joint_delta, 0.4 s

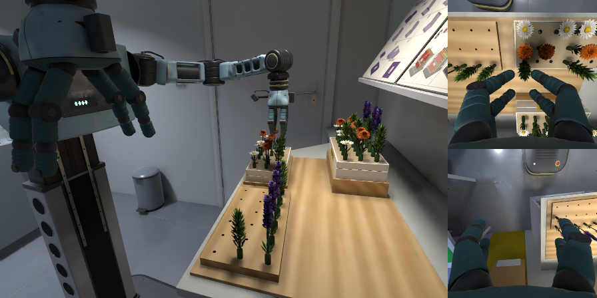R joints 138 55 -124 107 -64 90 135, 438 -251 347, 0 0 -100, 0 100 0, 112, tips 19 -66 131, 19 66 131, -19 66 131, -19 -66 131. L joints 77 59 -72 86 82 -96 -59, 522 351 213, 1 0 -100, -9 100 0, 24, tips 19 21 131, 19 -20 130, -19 -20 131, -19 20 131. Torso joints 728. Base. Camera 685 -422 413, -41 85 -32, 91 42 -6

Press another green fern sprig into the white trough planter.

R500500500500500500500500t500500500i500500500r500500500 L536418497532510458613503t500501500i500498500m500498500r500502500 B500500500
